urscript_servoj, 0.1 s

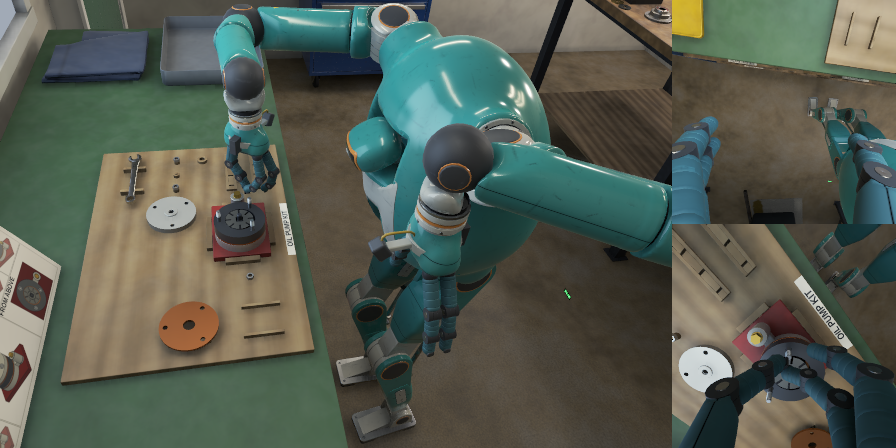R joints 90 42 -62 111 90 -98 -50, 392 -46 128, 1 -1 -100, -74 67 -1, 8, tips 0 -7 146, 12 31 147, -12 4 145. L joints 95 128 -61 134 -57 96 -59, 233 399 265, 1 0 -100, 0 -100 0, 126, tips 0 75 145, 12 -74 147, -12 -74 147. Torso joints 471. Base. Camera 498 779 822, -25 -67 -69, -96 28 7
servoj([1.5786, 0.7283, -1.0899, 1.9339, 1.5627, -1.7187, -0.8810]) # right
rq_move(240) # right
set_thumb([0.000, -0.007, 0.146]) # right
set_index([0.012, 0.031, 0.147]) # right
set_middle([-0.012, 0.004, 0.145]) # right
servoj([1.6544, 2.2410, -1.0628, 2.3307, -1.0010, 1.6816, -1.0220]) # left
rq_move(0) # left
set_thumb([0.000, 0.075, 0.145]) # left
set_index([0.012, -0.074, 0.147]) # left
set_middle([-0.012, -0.074, 0.147]) # left
set_torso([0.471])
set_base([0.000, 0.000, 0.0000])

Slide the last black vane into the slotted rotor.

servoj([1.5842, 0.7125, -1.0928, 1.9171, 1.5588, -1.7207, -1.0557]) # right
rq_move(255) # right
set_thumb([0.000, -0.003, 0.144]) # right
set_index([0.012, 0.031, 0.146]) # right
set_middle([-0.011, -0.002, 0.142]) # right
set_base([0.000, 0.000, -0.0001])
